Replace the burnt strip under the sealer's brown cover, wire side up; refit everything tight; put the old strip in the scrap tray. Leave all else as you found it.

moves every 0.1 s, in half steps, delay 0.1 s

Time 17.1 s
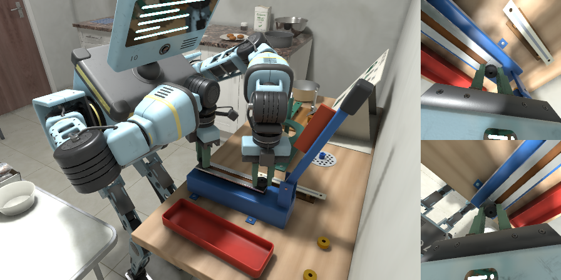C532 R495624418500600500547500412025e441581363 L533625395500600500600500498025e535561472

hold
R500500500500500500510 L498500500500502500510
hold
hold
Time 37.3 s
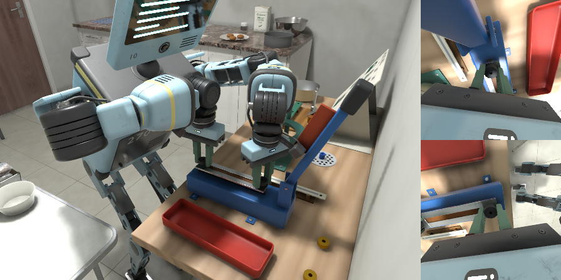C532 R495624418500600499405500532025e438568366 L533625395500600500425500434025e542572471

R500500500502390500500 L502500500500390500500
R500500500500390500500e506520495 L502500500500390502500
R500500500500390500500 L502500500500390502500
R500500500500390500500 L502500500500390500500
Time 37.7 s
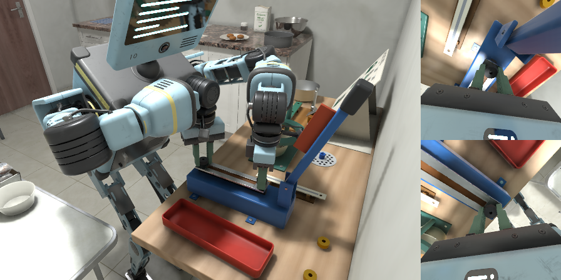C532 R495624418500600500413500451025e439574364 L533625395500600500499500400026e541569471

R500500500500390502500e508522497 L502500500500390500500e490480501
R500498500500390502500 L502500500498390500500
R500498500500390500500 L500500500500390500500
R500496500500392500500e506516499 L500498500500392500500
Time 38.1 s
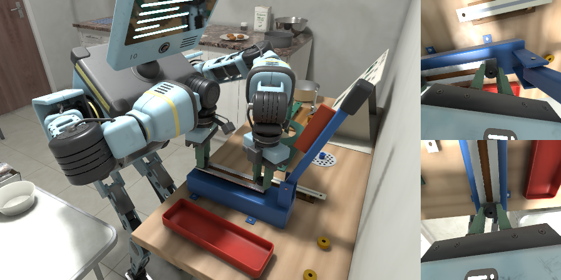C532 R495624418500600500478500402025e441579363 L533625395500600500574500433025e539565471

R500496500500400500500 L500496500500400500500
R500494502500416500500 L500496500500418500500
R500494502500452500500 L500496500498452500500e492484501
R500494502500484500500
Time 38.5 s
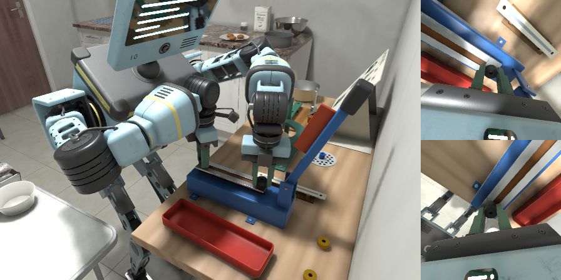C532 R495624418500600500544500410025e442582363 L533625395500600500600500494025e537562472

L500496500500498500500
hold
hold
R500500500
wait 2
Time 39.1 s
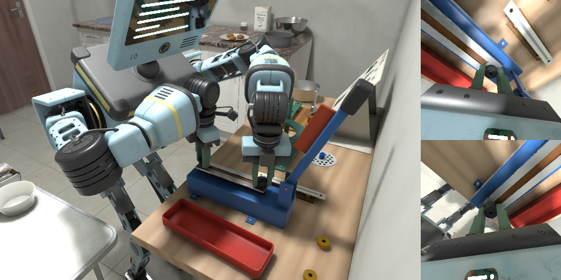C532 R495624418500600500547500412025e442583363 L533625395500600500600500497025e537562471

hold
R500500502500500500510 L500496500500500500510
hold
hold
hold
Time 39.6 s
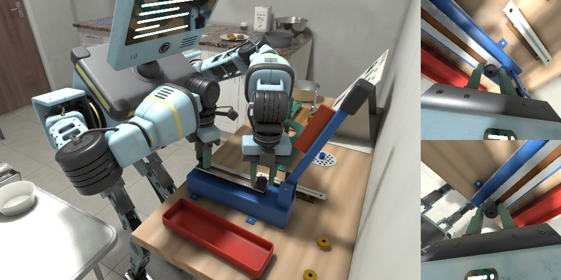C532 R495624418500600500547500412035e442582363 L533624395500600500600500497035e536562471

R500500498500502500500 L500502500500502500500
R500498498500528500500 L500502500500528500500
R500496500500562500500 L500500500500562500500
R500496502500588500500 L500500502500588500500
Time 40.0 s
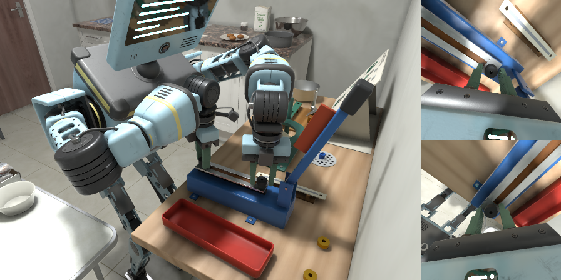C532 R495624418500600500525500403035e441581363 L533624395500600500596500474035e537563471

R500500500500602500500e494478503 L500502502500602500500
R500502500500608500500 L500502500500608500500
R500500500500610500500 L500502500500608498500e508514499
R500500500500610500500e492472505 L500502500500610498500
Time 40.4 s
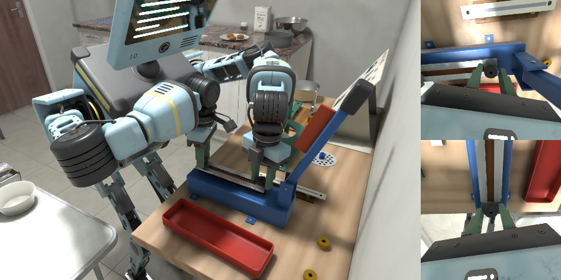C532 R495624418500600500448500415035e440577364 L533625395500600500548500412035e540567472

R500500500500610500500 L500500500500610500500
R500500500500610500500 L500500500500610500500
R500502500500610500500 L500502500500610500500
R500500500500610500500e491472507 L500502500502610500500e502510498
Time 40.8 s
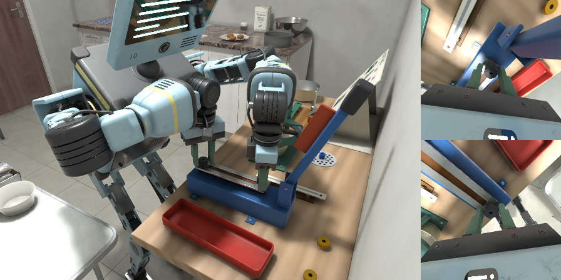C532 R495624418500600500402500482035e439572364 L533625395500600500467500406035e542571472

R500500500500610500500 L500502500500610500500
R500500500498610498500 L498500500500610498500
R500502500500610500500e493470511 L500500500500608498500
R500500500500600500500 L500500500500600500500
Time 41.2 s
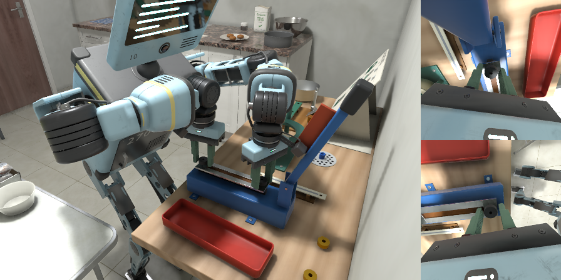C532 R495624418500600500421500561035e437565366 L533625395500600500408500461035e543573471

R500500500500588500500 L500502500500588500500
R500500500500556500500 L500502500500556500500
R500500500
R500500500500504500500
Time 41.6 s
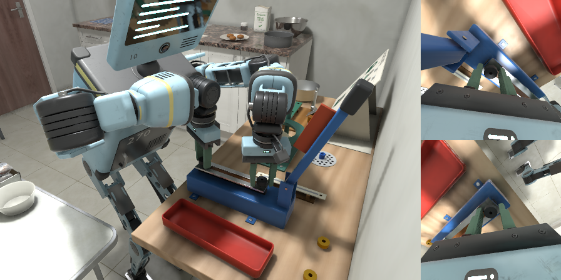C532 R495624418500600500453500588035e436562368 L533625395500600500400500503035e543575471

R500500500500500500500
R500500500500498500488 L500500500500500500488
hold
R500500502500500500500
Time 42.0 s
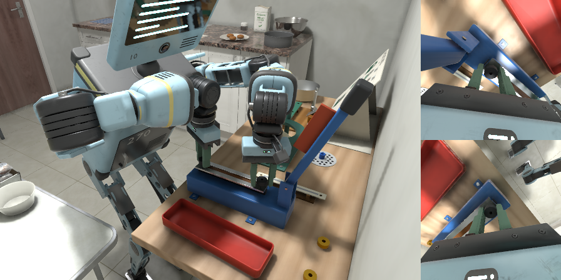C532 R495624418500600500453500588025e436562367 L533625395500600500400500503026e543575471

hold
R500500502500498500500 L500500500500498500500
R500500502500480500500 L500500500500480500500
R500500502500454500500 L500498500500454500500e496488500
R500500502500424500500 L500498500500426500500
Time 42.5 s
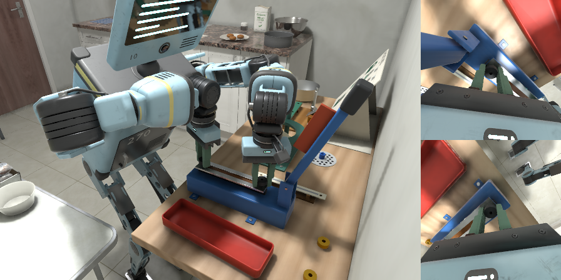C532 R495624418500600500448500585025e436563367 L533625395500600500400500497025e543575471

R500500500500402500500e505524492 L500498500500402500500
R500500500500392500500 L500498500500392500500
R500500500500390500500e507524493 L500498500500390500500
R500500500500390500500 L500498500500390502500
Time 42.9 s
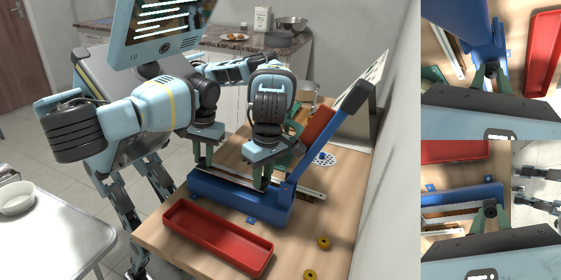C532 R495624418500600500403500524025e438569365 L533625395500600500432500427025e542572471

R500498500500390500500 L500498500500392502500e492482501
R500498500500406500500 L500498500500408500500
R500496500500428500500 L500496500500428500500
R500498500500458500500 L500498500500458500500
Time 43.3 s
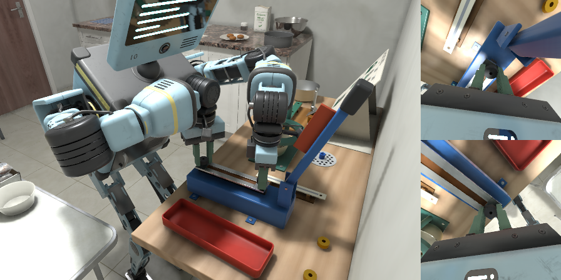C532 R495624418500600500410500457025e439573364 L533625395500600500492500400025e541569471

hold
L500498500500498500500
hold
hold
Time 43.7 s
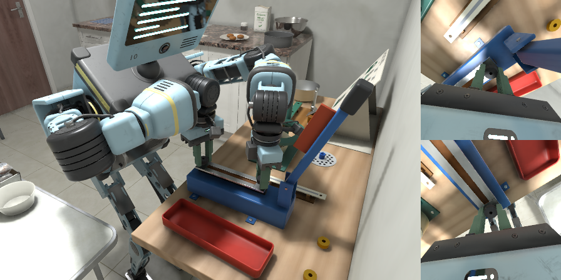C532 R495624418500600500419500441025e440575364 L533624395500600500511500401025e540568471

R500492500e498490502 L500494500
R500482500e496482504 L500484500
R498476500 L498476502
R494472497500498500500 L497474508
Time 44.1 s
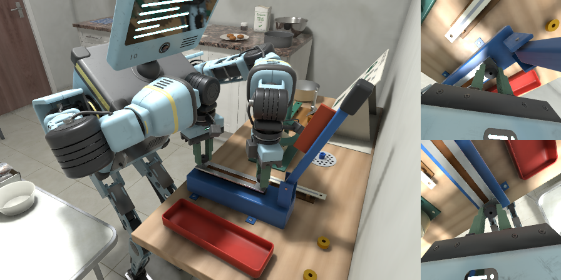C532 R495621418500600500419500441025e439572364 L533622395500600500511500401025e540567472

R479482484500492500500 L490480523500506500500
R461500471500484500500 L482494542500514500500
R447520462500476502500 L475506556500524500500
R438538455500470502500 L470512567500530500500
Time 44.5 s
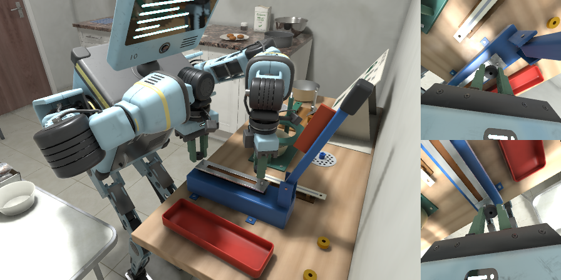C532 R489619413501600500424500434026e431574359 L530619402500600500504500400026e544564479

R442560459500468500500e437544463 L466518573500534500500e531490554
R453578466500468500500e445548471 L466522573502536500500e526492550
R468580477500472502500e464546479 L468530571502534500500
R481574486500478502500 L472540565500534502500
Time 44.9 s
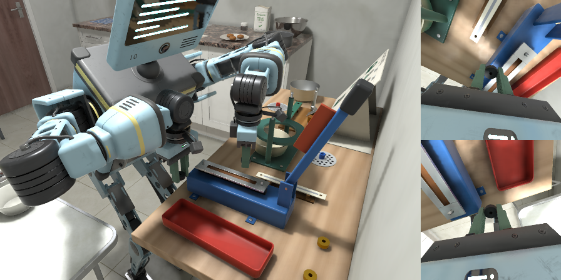C532 R478631406501600500440500420025e421582354 L523622415501600500481500402025e549563488

R491558493500488500500 L477552554500534502500
R498540498 L482562544502534500500
R500526500 L486566529502526500500
R500516500 L491562517502518500500
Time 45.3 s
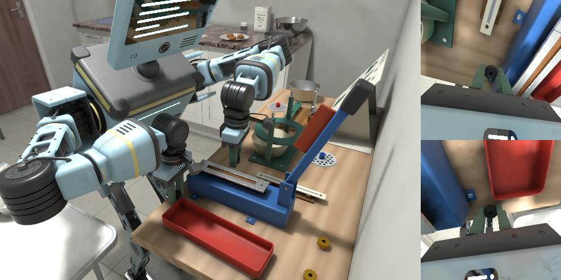C532 R475645404500600500449500414025e418591351 L517635429500600500454500411025e556569494

L497550508500510500500e506520495
R500502500 L498538502e502510496
L502524500500500500500e502510496
L500516500
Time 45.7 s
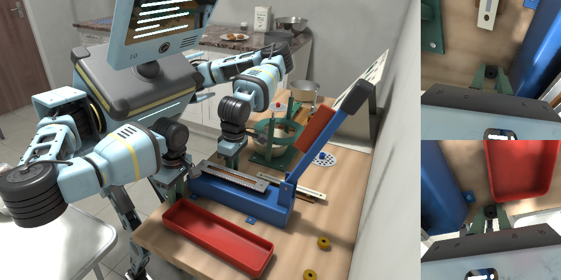C532 R475646404500600500449500414025e418591351 L516645430500600500448500414025e557573493

hold
L500502500
hold
hold
R500502500500500500514 L500502500500500500532
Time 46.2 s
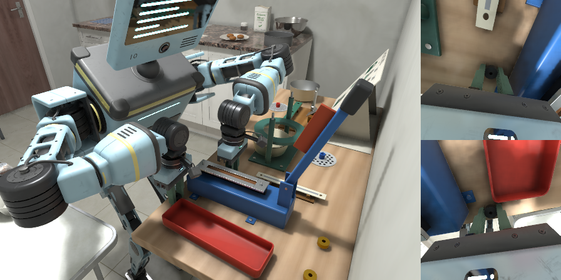C532 R475646404500600500449500414025e418591351 L516647430500600500449500414025e557573493

hold
hold
hold
hold
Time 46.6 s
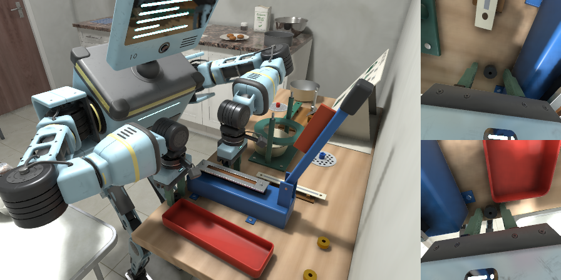C532 R475646404500600500449500414039e418591351 L516647430500600500448500414057e557573493

hold
R500494500 L502496502
R500482500 L502482502
R500462496 L500460500
R493438489 L498434498
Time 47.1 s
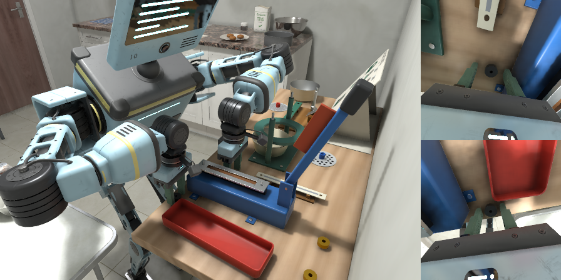C532 R475643403500600500449500414039e418590351 L517644430500600500448500414057e557573494

R486426481e474460500 L497418492e487460509
R484428477e470462501 L494418482e480458498
R486442477e474476500 L489428465
R490460481e480484500 L485442439
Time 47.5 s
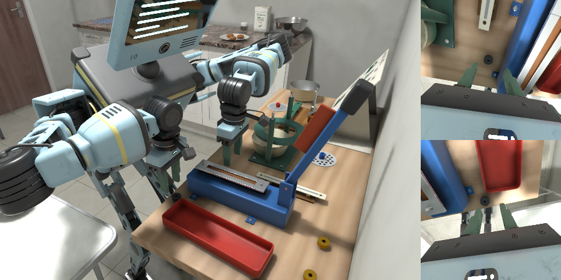C532 R472627399500600500449500414039e411582351 L515625426500600500449500414057e552563493

R495478488 L481458425
R497490494 L482470429
L485482443
R500500502 L491488461
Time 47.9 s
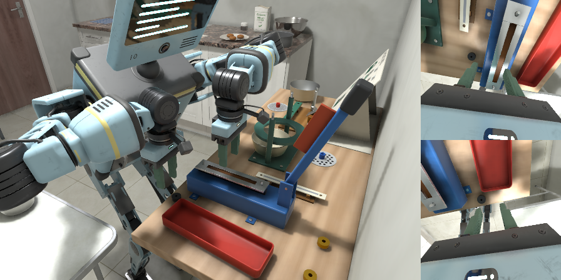C532 R471623397500600500449500414039e410581351 L512618411500600500449500414057e544562481

L494492476
hold
L500500498
hold
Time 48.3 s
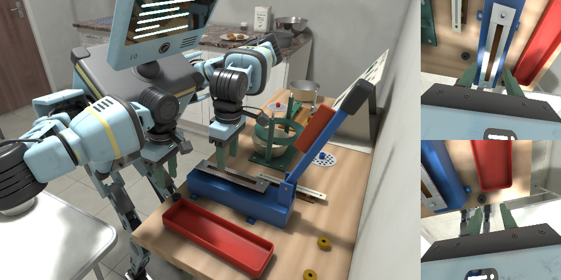C532 R471624397500600500449500414039e410581352 L511617408500600500449500414057e542562478

hold
L502510500
L502522500
L502536500
L500542500
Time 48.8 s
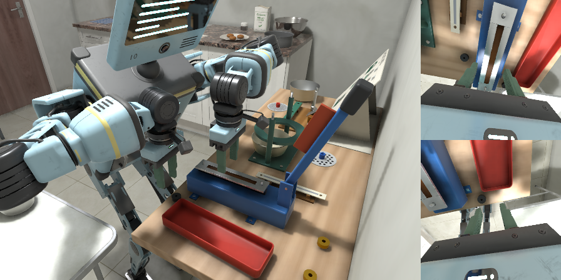C532 R471624397500600500449500414039e410581352 L511621408500600500449500414057e543564478

L500536500
L500524500e502504500
L500512500
hold
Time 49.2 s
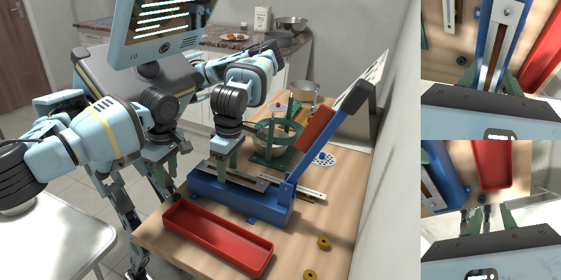C532 R471624397500600500449500414039e410581352 L511627408500600500449500414057e544566477

hold
hold
L500500498
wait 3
R500500500500500500509 L498500500500498500482
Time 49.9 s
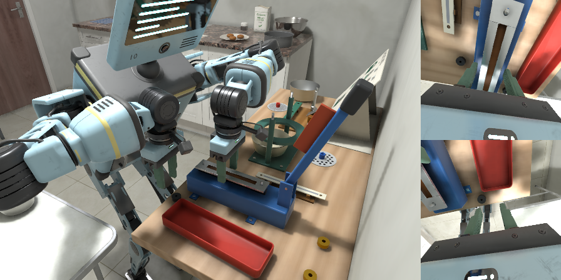C532 R471624397500600500449500414039e410581352 L511627408500600500449500414057e544566477

hold
L500500500
hold
L500494500
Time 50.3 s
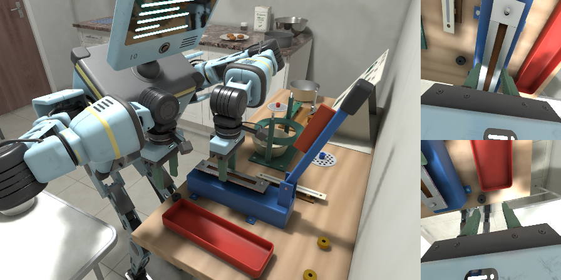C532 R471624397500600500449500414048e410581352 L511627408500600500449500414043e544566477

L500484500
L500476500
L500472500
L500470504
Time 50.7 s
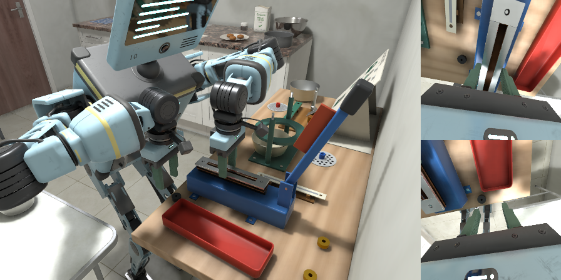C532 R471624397500600500449500414048e410581352 L511623408500600500449500414043e543564477

L503472508
R508500501 L506482524
R520496504 L510498543
R539492511 L516516563
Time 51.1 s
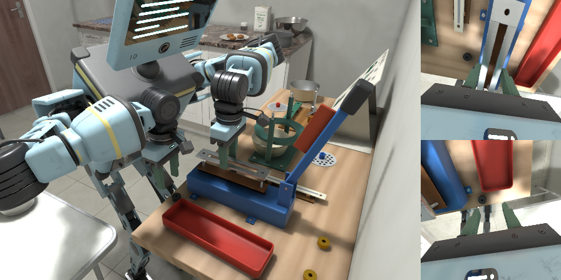C532 R473623397500600500449500414048e412580352 L512619413500600500449500414043e546562482

R560488517 L519532577e540504563
R576486521 L519544585e540508569
R586484523 L519548585e540516569
R588484522500500500500 L519550585502502502500e538522569
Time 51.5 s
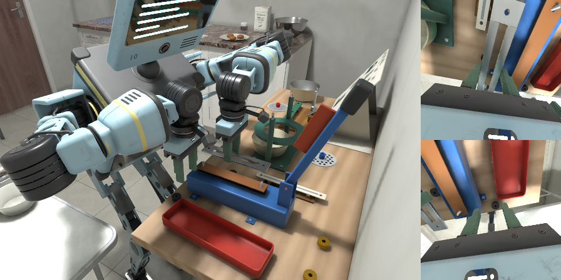C532 R489620402500600500449500414048e427578357 L516628431500600499449500414043e555565497

R586484523 L519550583e532522569
R578484521 L516552571
R564486519 L513554553
R549490512 L507550532
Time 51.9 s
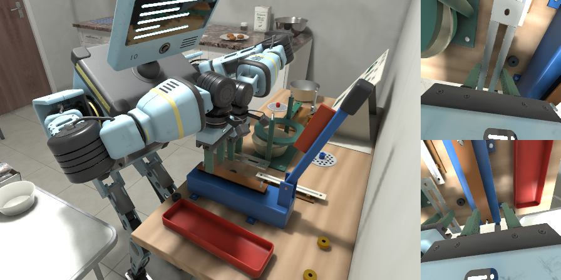C532 R506617407499600500449500414048e442576365 L520640446499600500448500414043e561570510

R535494507 L503540512
R520496504 L502528502
L500518500
L498510500
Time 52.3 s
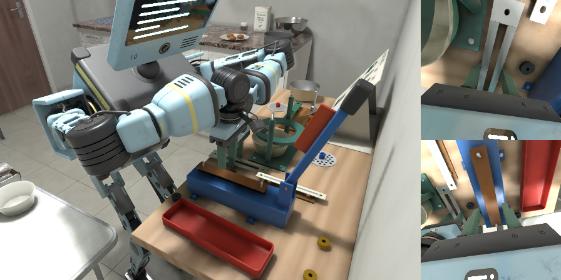C532 R511616408500600500449500414048e446575368 L520646448499600500449500414043e562574510

hold
L498502500500500500500
hold
hold
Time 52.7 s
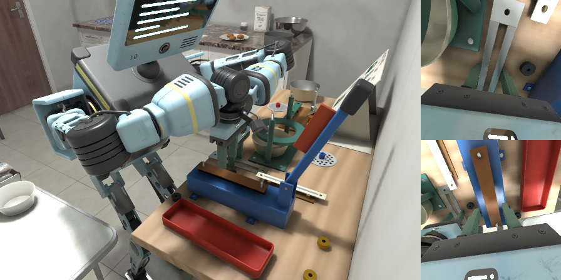C532 R511616408500600500449500414048e446575368 L520647448500600500449500414043e562574510

R498514500
R498528500e495506494
R498542500
R498548500
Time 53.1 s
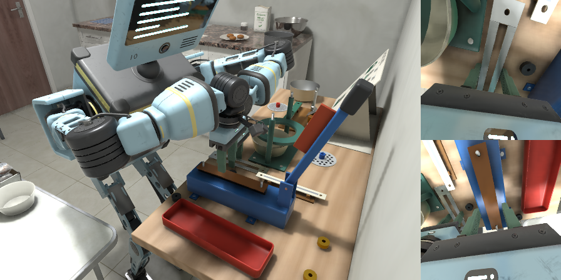C532 R511622408500600500449500414048e446577367 L520647448500600500449500414043e562574510

R500542500
R500528500
hold
R500504500
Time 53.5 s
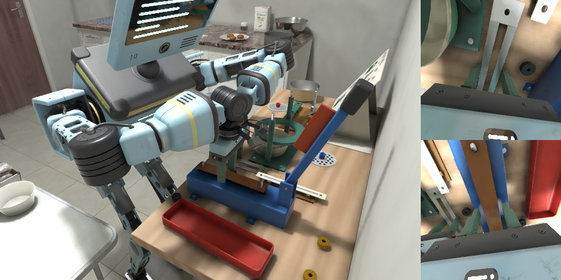C532 R511628408500600500449500414048e446581366 L520647448500600500449500414043e562574510

hold
R500500500
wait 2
R500498500502502500500
hold
R500500498500500500500
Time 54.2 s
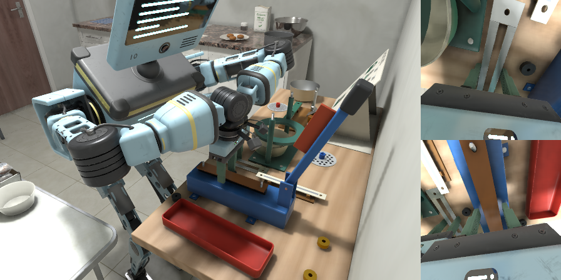C532 R511628408500600501448501415048e446581366 L520647448500600500449500414043e562574510

hold
hold
R500500500500500500472
hold
hold
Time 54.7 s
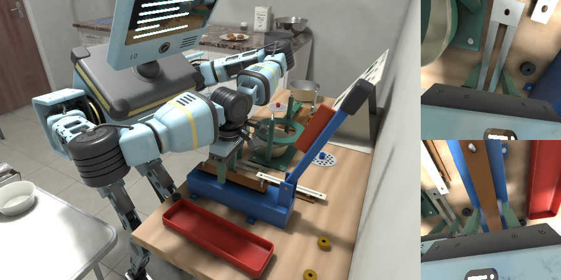C532 R511628408500600500448500415033e446581366 L520647448500600500449500414043e562574510

hold
hold
hold
hold
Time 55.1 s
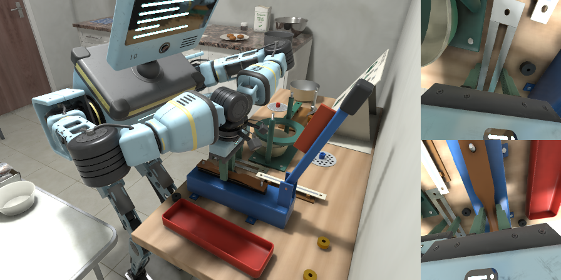C532 R511628408500600500448500415023e446581366 L520647448500600500449500414043e562574510

R498492500
R498484500
R500478500
R500478500
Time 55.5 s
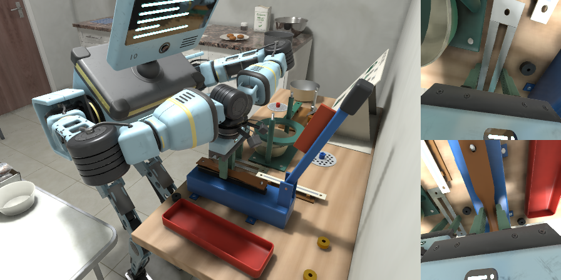C532 R511625408500600500448500415023e446579367 L520647448500600500449500414043e562574510

R500480500
R500484500
R500490500
hold
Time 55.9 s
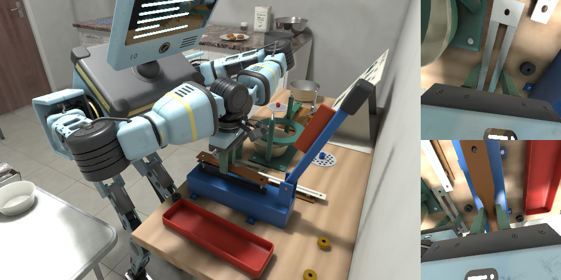C532 R511622408500600500448500415023e446578367 L520647448500600500449500414043e562574510

hold
R500500500
L500500500
hold
hold
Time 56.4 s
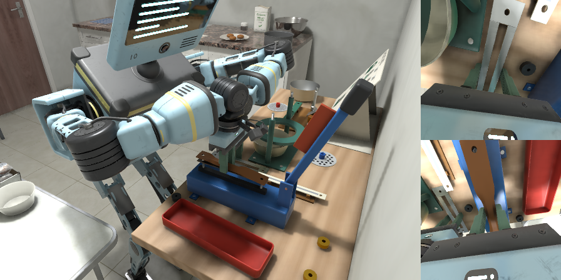C532 R511622408500600500448500415023e446578367 L520647448500600500449500414043e562574510

hold
L500500500500500500512
hold
hold
hold
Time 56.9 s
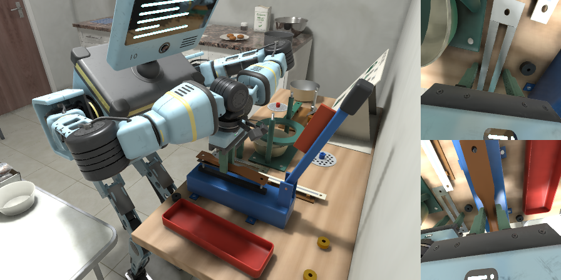C532 R511622408500600500448500415023e446578367 L520647448500600500449500414055e562574510

hold
R500492500 L500490500
R500484500 L500476496
R495480492 L505468484
R490482483 L511470467
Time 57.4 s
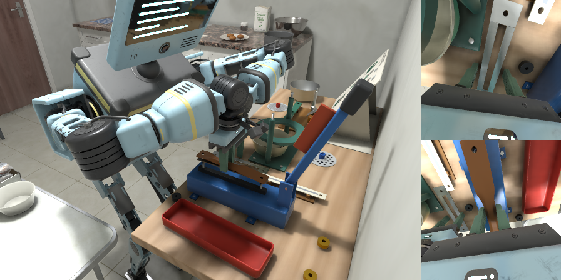C532 R511619408500600500448500414023e445576367 L520643447500600500449500414055e561572510

R483496465500502500500 L523476440
R473514448 L533484419e485498447
R466528433500504500500 L551490415e488502453
R463536425 L569490422e491508463
